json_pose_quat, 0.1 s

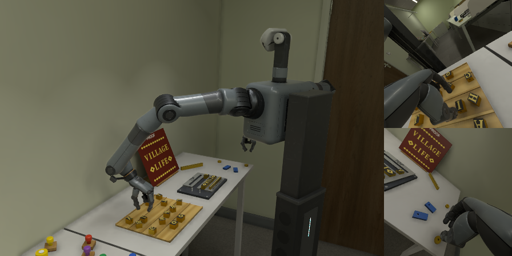R 458 -313 926, 2 0 -100, 92 40 2, 16, tips 17 31 124, 25 63 125, 6 63 125, -13 41 67. L 310 530 877, -4 -1 -100, 78 62 -4, 20, tips 17 -21 123, 26 -71 125, 6 -44 75, -13 -40 67. Base. Camera -854 1256 1613, 73 -62 -27, -64 -77 2
{"right": {"position": [0.458, -0.313, 0.926], "rotation": [0.008, 0.547, 0.837, 0.005], "gripper": 0.016, "thumb": [0.017, 0.031, 0.124], "index": [0.025, 0.063, 0.125], "middle": [0.006, 0.063, 0.125], "ring": [-0.013, 0.041, 0.067]}, "left": {"position": [0.310, 0.530, 0.877], "rotation": [0.014, -0.437, -0.899, 0.013], "gripper": 0.020, "thumb": [0.017, -0.021, 0.123], "index": [0.026, -0.071, 0.125], "middle": [0.006, -0.044, 0.075], "ring": [-0.013, -0.040, 0.067]}, "base": [0.000, 0.000, 0.000]}

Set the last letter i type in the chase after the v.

{"right": {"ring": [-0.013, 0.040, 0.066]}, "left": {"position": [0.310, 0.530, 0.868]}}
